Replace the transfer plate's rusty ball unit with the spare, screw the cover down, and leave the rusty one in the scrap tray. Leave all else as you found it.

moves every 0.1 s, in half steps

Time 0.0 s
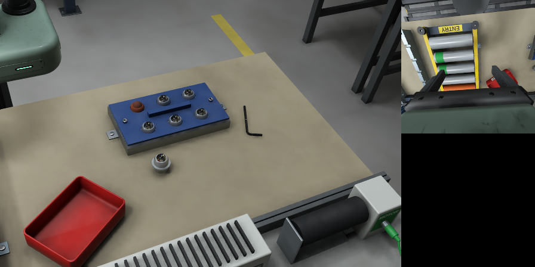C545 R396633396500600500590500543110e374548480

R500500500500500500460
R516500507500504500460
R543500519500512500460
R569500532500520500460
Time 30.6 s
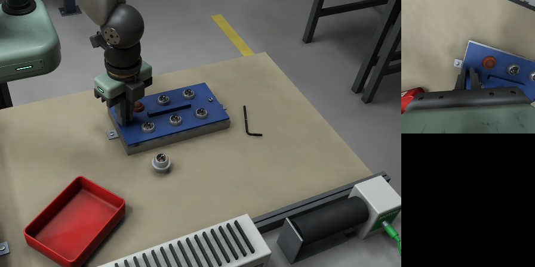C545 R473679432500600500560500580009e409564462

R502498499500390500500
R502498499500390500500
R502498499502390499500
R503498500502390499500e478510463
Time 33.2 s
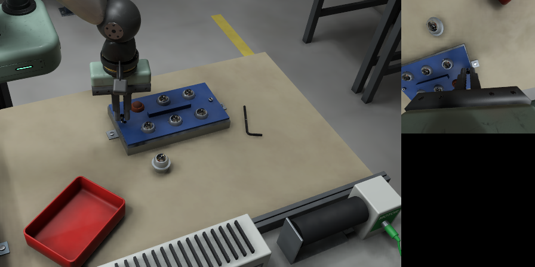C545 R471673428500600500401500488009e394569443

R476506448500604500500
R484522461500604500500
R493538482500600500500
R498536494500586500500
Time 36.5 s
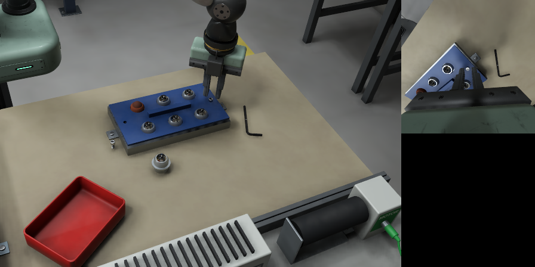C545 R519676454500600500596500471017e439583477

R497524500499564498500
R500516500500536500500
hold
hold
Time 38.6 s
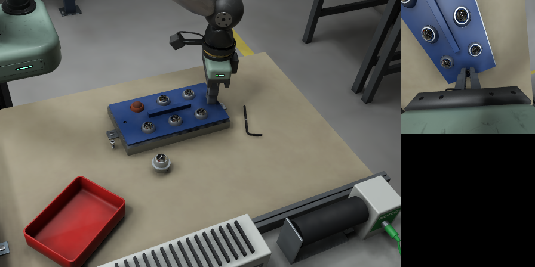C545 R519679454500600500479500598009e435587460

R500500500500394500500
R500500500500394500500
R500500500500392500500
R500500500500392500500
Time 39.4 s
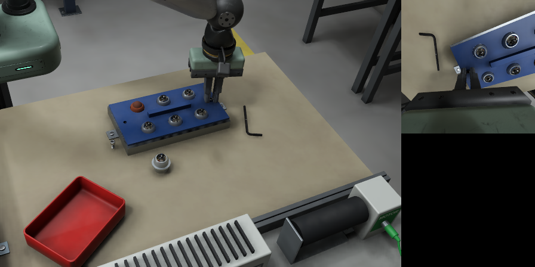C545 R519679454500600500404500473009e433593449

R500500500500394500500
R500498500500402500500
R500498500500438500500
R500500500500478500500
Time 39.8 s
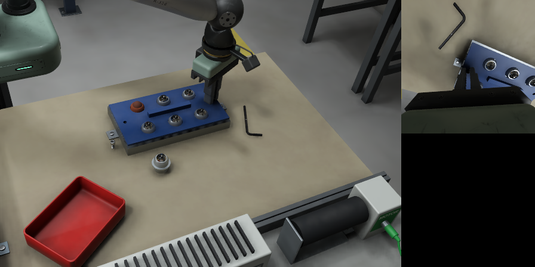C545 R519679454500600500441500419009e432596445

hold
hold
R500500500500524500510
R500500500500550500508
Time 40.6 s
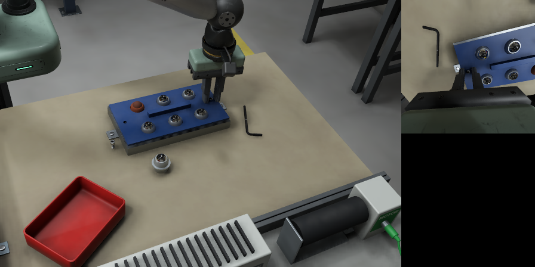C545 R519679454500600500402500481017e433593449

R501500502500610500500
R500500500500610500500
R500498500500610500500
R498500501500610500500
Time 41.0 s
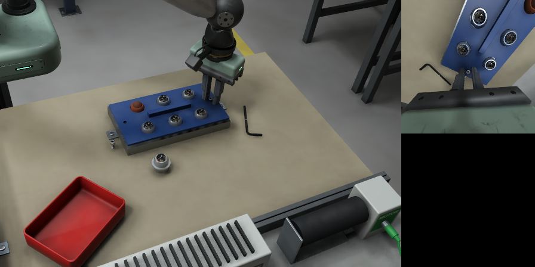C545 R519679454500600500420500560017e434589455

R500500500500610500500
R500500500500610500500
R500500500500610500500
R500500500500610500500
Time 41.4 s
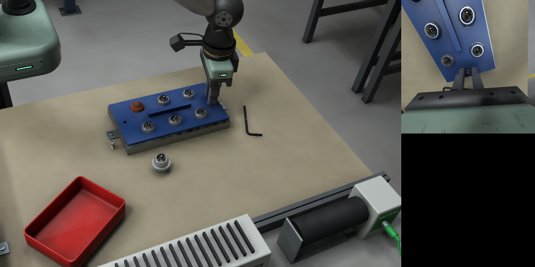C545 R519679454500600500491500600017e435586462

R500500500500610500500e506492521
R500498500500610500500
R500500500500610500500
R500500500500610500500
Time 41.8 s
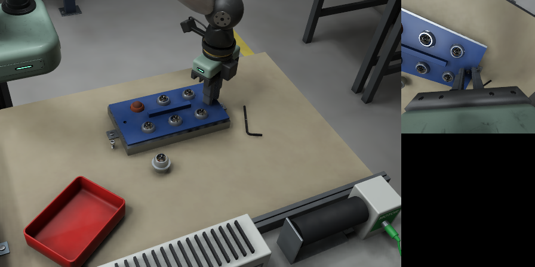C545 R519679454500600500568500573017e437584467

R500500500500610500500
R500500500500610500500
R500500500500610500500
R500500500500610500500
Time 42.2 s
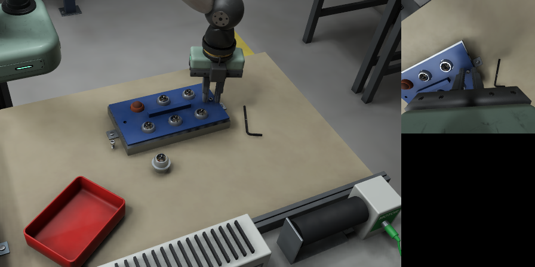C545 R519679454500600500600500498017e439584474

R500500500500610500500
R500500500500610500500
R500500500500610500500
R500500500500610500500
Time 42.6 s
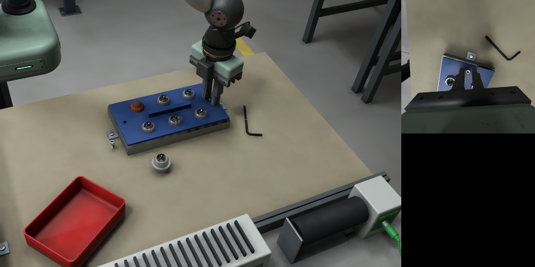C545 R519679454500600500565500424017e441584480

R500500500500610500500
R500500500500602500500
R500500500500562500500
R500500500498522501500
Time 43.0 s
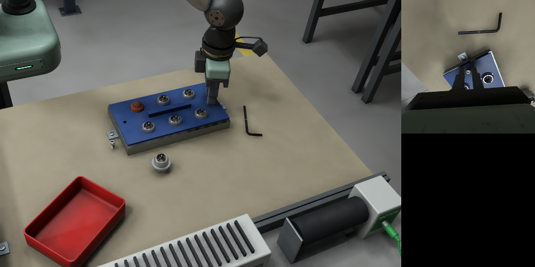C545 R519679454500600501503501400017e442584485

hold
hold
R500500500500476500484
R500500500500448500500
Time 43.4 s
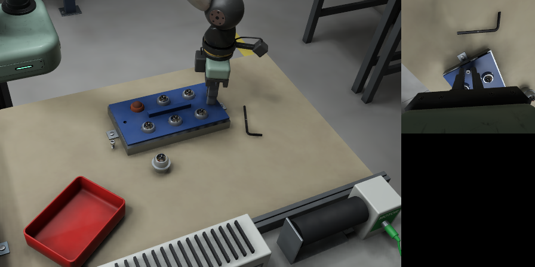C545 R519679454500600500508500400009e442584485

R500500500500422500500
R500500500500402500500
R500500500502392499500
R500500500502390499500e488498463
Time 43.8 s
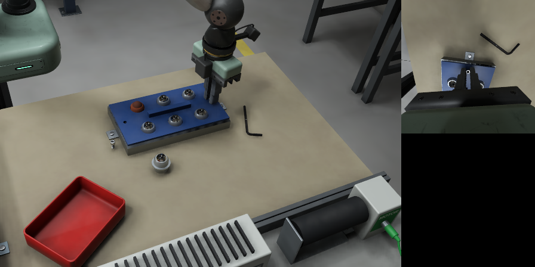C545 R519679454500600500570500428009e440583480

R500500500500390500500
R500500500500390500500
R500500500500390500500
R500500500500390500500
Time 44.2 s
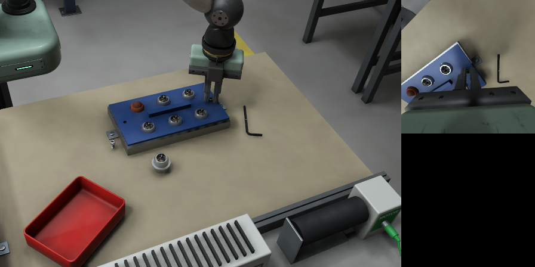C545 R519679454500600500600500504009e438583473

R500500500500390500500
R500500500500390500500
R500500500500390500500
R500500500500390500500
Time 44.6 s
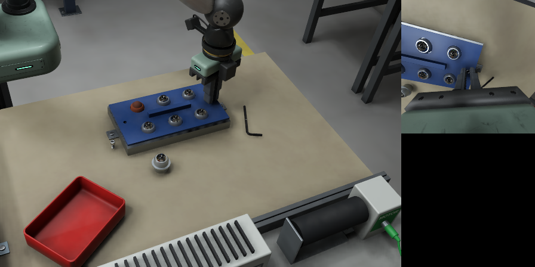C545 R519679454500600500564500577009e437584467

R500500500500390500500
R500500500500390500500
R500500500500390500500e491514466
R500500500500390500500
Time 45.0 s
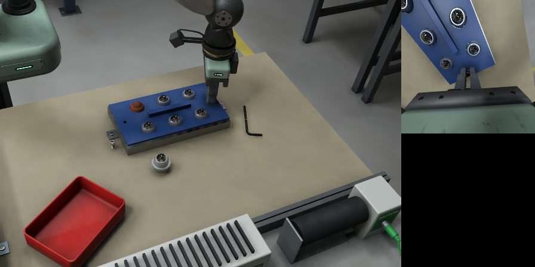C545 R519679454500600500485500599009e435586461

R500500500500390500500
R500500500500390500500
R500500500500390500500
R500500500500390500500
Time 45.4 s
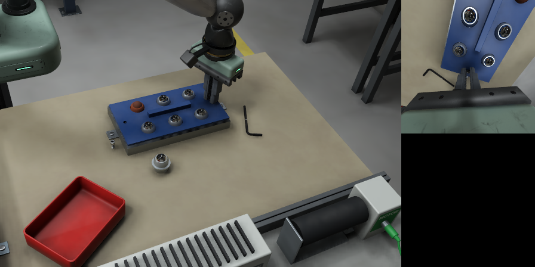C545 R519679454500600500417500555008e434590455

R500500500500390500500
R500500500500390500500
R500500500500390500500
R500500500500390500500
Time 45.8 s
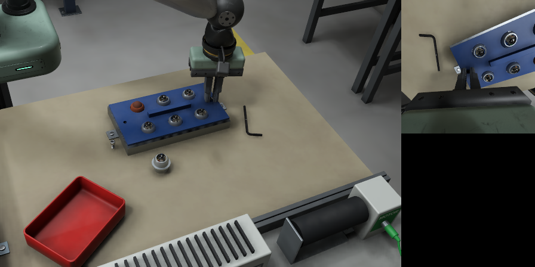C545 R519679454500600500403500475008e433593450

R500500500500390500500e495522471
R500500500500398500500
R500500500500436500500
hold
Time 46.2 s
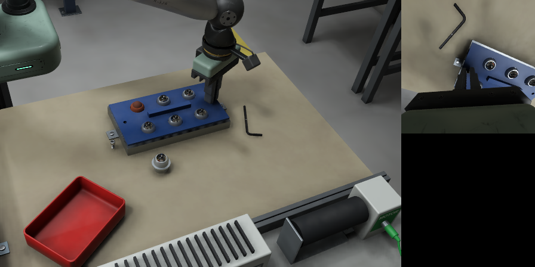C545 R519679454500600500441500419008e432597445

hold
hold
R500500500500524500510
R500500500500550500508
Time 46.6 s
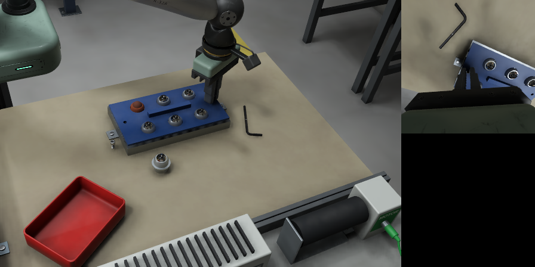C545 R519679454500600500437500423018e432596445

R500500500500578500500
R500500500500598500500
R498500501500608500500
R500500500500610500500
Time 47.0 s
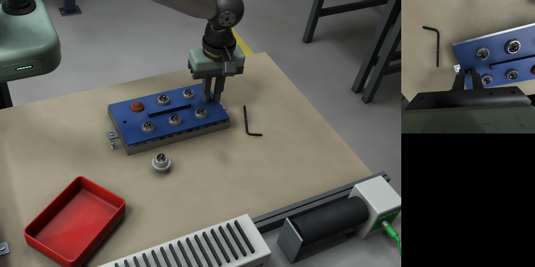C545 R519679454500600500402500481016e433593450

R500500500500610500500
R500500500500610500500e503488520
R500500500500610500500
R500500500500610500500
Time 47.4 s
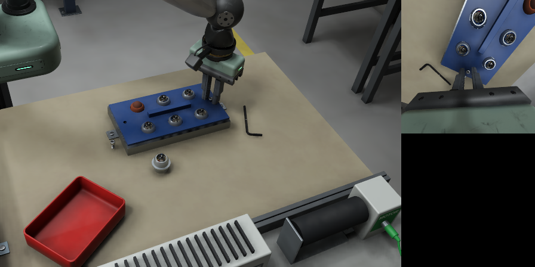C545 R519679454500600500420500560016e434590455

R501500502500610500500
R500500500500610500500
R500500500500610500500
R500500500500610500500
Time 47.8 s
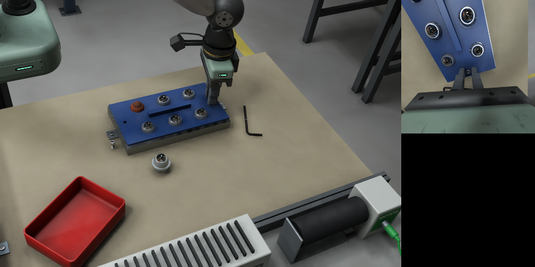C545 R519679454500600500491500600016e435586461

R500500500500610500500
R500500500500610500500
R500500500500610500500
R500500500500610500500
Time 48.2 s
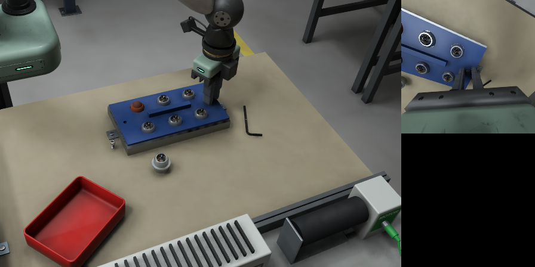C545 R519679454500600500568500573016e437585468

R500500500500610500500
R498500501500610500500
R500500500500610500500e506496521
R500500500500610500500
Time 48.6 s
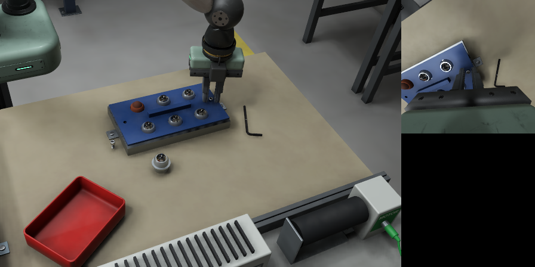C545 R519679454500600500600500498016e438584474

R500502500500610500500
R500500500500610500500
R500500500500610500500
R500500500500610500500
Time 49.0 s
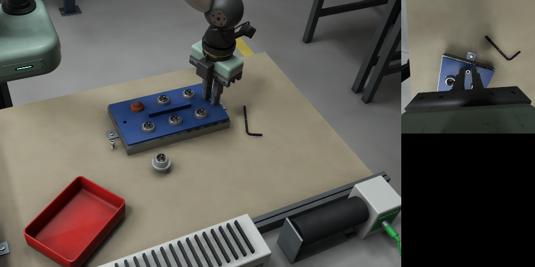C545 R519679454500600500565500424016e440583480

R500500500500610500500
R500500500500602500500
R500500500500562500500
R500500500498522501500
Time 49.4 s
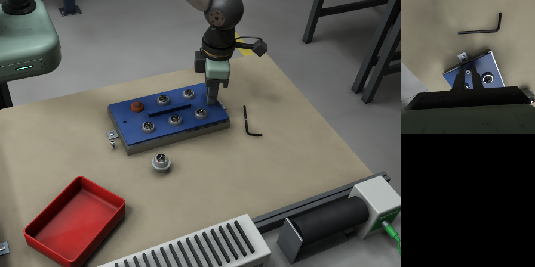C545 R519679454500600500503500400016e442584485

hold
hold
R500502500500476500484
R500502500500448500500
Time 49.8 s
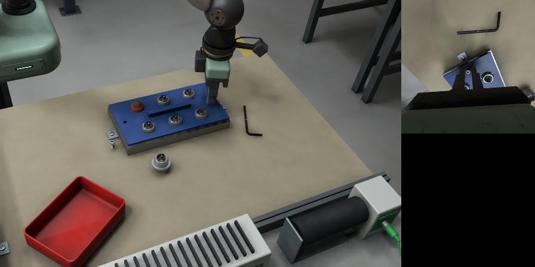C545 R519679454500600500508500400009e442584485

R500500500500422500500
R500500500500402500500
R500500500502392499500
R500500500502390499500
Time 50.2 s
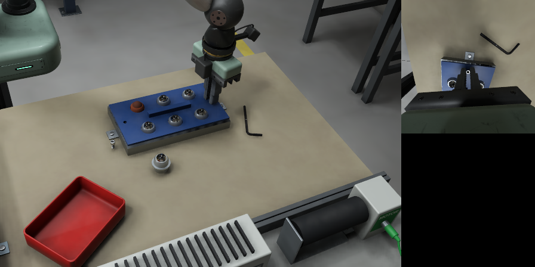C545 R519679454500600500570500428009e440583480

R500500500500390500500
R500500500500390500500
R500500500500390500500
R500500500500390500500
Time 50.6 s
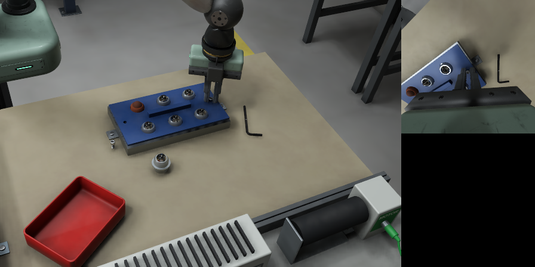C545 R519679454500600500600500504009e438583473

R500500500500390500500
R500500500500390500500
R500500500500390500500e491508466
R500500500500390500500
